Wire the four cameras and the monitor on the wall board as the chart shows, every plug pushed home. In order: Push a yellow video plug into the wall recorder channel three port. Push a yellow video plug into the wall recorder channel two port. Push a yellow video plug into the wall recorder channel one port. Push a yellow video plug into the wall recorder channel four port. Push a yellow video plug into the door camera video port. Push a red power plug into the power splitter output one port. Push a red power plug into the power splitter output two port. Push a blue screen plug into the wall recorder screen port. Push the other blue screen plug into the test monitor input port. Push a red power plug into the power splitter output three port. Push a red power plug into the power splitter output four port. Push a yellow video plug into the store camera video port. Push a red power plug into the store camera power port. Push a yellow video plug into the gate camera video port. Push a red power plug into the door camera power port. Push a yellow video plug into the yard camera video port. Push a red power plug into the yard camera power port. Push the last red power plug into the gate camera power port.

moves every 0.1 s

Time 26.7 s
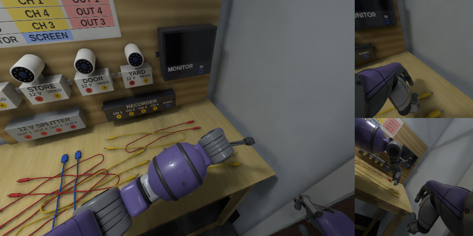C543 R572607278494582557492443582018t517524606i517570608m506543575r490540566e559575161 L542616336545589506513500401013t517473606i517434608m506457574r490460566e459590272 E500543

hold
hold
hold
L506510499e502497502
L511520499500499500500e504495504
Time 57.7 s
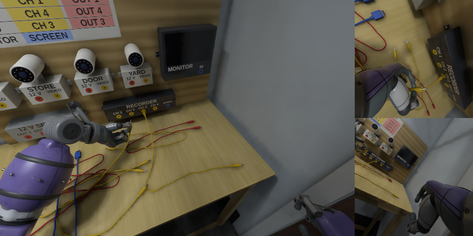C543 R572607278494582557492443582018t517524606i517570608m506543575r490540566e559575161 L454601349580518558528405490001t516466607i523445608m507455563r490457556e412594247 E500543

L500496523491485478500
L499500524492485479500
L498506526493487482500
L496516525496492489500
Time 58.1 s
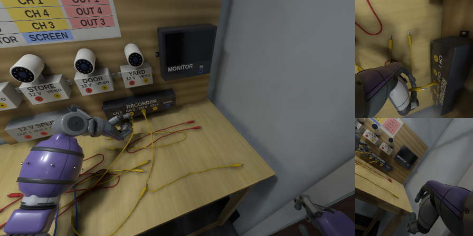C543 R572607278494582557492443582018t517524606i517570608m506543575r490540566e559575161 L452602360570503571500400504001t516466607i523445608m507455563r490457556e420596254 E500543

L494522522498496496500
L493520518
L495513513
L497507507
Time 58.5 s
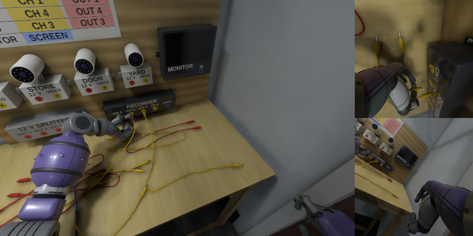C543 R572607278494582557492443582018t517524606i517570608m506543575r490540566e559575161 L450609367569502573498400505001t516466607i523445608m507455563r490457556e423594259 E500543

Lt502491496i498508496
L500501501500500500500t501494497i497506497
Lt502494497
L500500500
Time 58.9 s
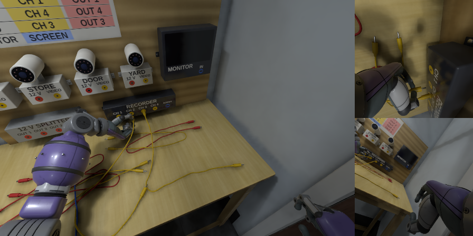C543 R572607278494582557492443582018t517524606i517570608m506543575r490540566e559575161 L450610367569502573498400505001t517466607i519445609m507455563r490457556e423594260 E500543

hold
hold
L497500503498497500500t501492496i501507496
L496500506497494499500
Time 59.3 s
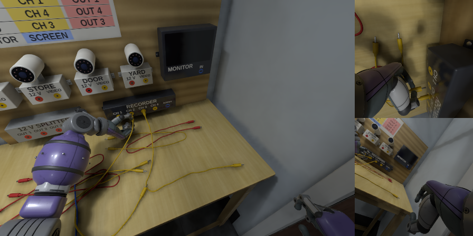C543 R572607278494582557492443582018t517524606i517570608m506543575r490540566e559575161 L449610368567503574498400506001t517466607i519445608m507455563r490457556e423594260 E500543

L497499506497495499500
L497499506
L497500507499499500500
L497500506
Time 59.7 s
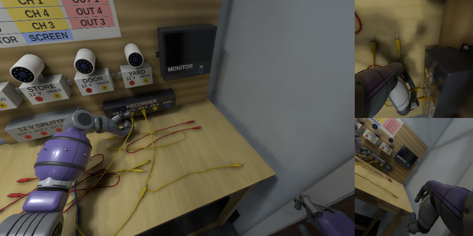C543 R572607278494582557492443582018t517524606i517570608m506543575r490540566e559575161 L448610371564505577496401509001t516466606i519445608m507455563r490457556e424592262 E500543

L498499504t502491496i502509495
Lt503490495i502510494
Lt503488494i502511493
Lt503487493i502513492
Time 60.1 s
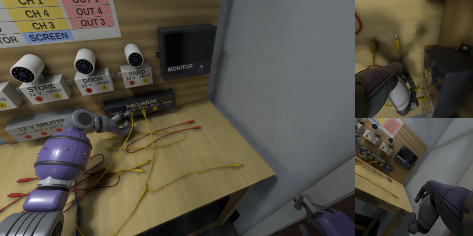C543 R572607278494582557492443582018t517524606i517570608m506543575r490540566e559575161 L448610371564505577497401509001t515465606i521445609m507455563r490457556e424592263 E500543

Lt503485492i502515491
L500499503t504484491i499515490
L500499503
L501500503i502515490
